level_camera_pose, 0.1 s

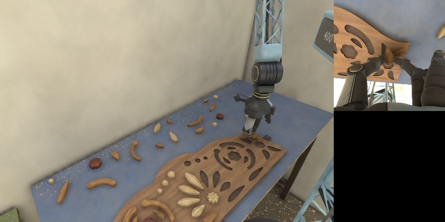R 352 584 678, 1 100 2, 70 -2 71, 21, tips 0 -24 175, 30 117 164, 0 21 178, -30 113 167. Base. Camera 661, -2 56 83, 100 4 0
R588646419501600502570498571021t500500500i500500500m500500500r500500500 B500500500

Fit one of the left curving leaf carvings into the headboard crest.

R588648416502600501568498573007t500502500m500497499r500504496
